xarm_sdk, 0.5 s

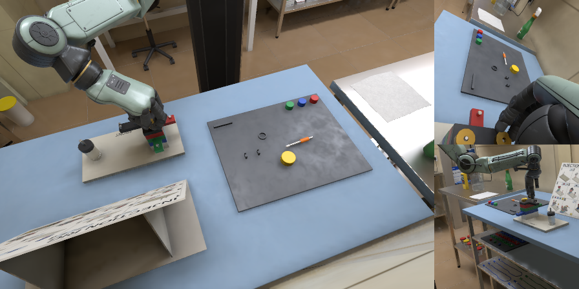R 619 -23 138, 0 0 -100, -3 100 0, 16, tips 20 38 149, 31 72 150, 8 73 149, -14 51 68. Base. Camera 936 246 600, -51 -14 -85, -20 98 -4
arm.set_servo_cartesian([618.5, -22.8, 138.5, 179.8, -0.2, -178.2])
arm.set_gripper_position(116)
arm.move_thumb(19.7, 37.8, 148.6)
arm.move_index(31.5, 72.4, 150.4)
arm.move_middle(8.2, 72.8, 149.2)
arm.move_ring(-13.6, 51.4, 67.6)
base.move(0.0, 0.0, 0.0)

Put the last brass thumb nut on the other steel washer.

arm.set_servo_cartesian([617.3, -22.1, 136.2, 179.9, -0.1, -219.2])
arm.set_gripper_position(0)
arm.move_thumb(20.9, 54.6, 143.4)
arm.move_index(29.6, 62.0, 147.0)
arm.move_middle(8.0, 65.8, 147.2)
arm.move_ring(-13.5, 51.5, 67.5)
